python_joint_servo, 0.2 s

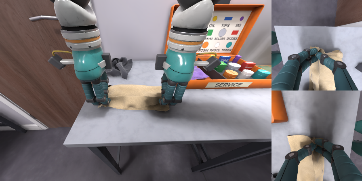R joints 114 38 -124 111 -83 41 86, 377 -89 26, 1 0 -100, -100 1 -1, 0, tips 0 -10 145, 12 3 146, -12 2 146. L joints 104 44 -112 112 -89 53 85, 379 96 28, 0 0 -100, 100 -1 0, 0, tips 0 6 145, 12 -6 146, -12 -3 146. Torso joints 485. Base. Head 0 42. Camera 192 0 228, 74 0 -67, 0 -100 0
right.servo_j([1.998, 0.655, -2.173, 1.945, -1.448, 0.718, 1.509])
right.gripper.move(0.000)
right.move_thumb(0.000, -0.010, 0.145)
right.move_index(0.012, 0.003, 0.146)
right.move_middle(-0.012, 0.002, 0.146)
left.servo_j([1.822, 0.766, -1.952, 1.949, -1.557, 0.931, 1.477])
left.gripper.move(0.000)
left.move_thumb(0.000, 0.006, 0.145)
left.move_index(0.012, -0.006, 0.146)
left.move_middle(-0.012, -0.003, 0.146)
torso.move(0.485)
base.move(0.000, 0.000, 0.000)
head.move(0.001, 0.734)

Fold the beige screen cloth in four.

right.servo_j([1.998, 0.652, -2.174, 1.947, -1.451, 0.716, 1.516])
right.move_thumb(0.000, 0.003, 0.138)
right.move_index(0.012, -0.004, 0.142)
right.move_middle(-0.012, -0.005, 0.142)
left.servo_j([1.820, 0.769, -1.954, 1.950, -1.560, 0.930, 1.477])
left.move_thumb(0.000, -0.006, 0.138)
left.move_index(0.012, 0.001, 0.142)
left.move_middle(-0.012, 0.003, 0.142)
head.move(-0.002, 0.734)
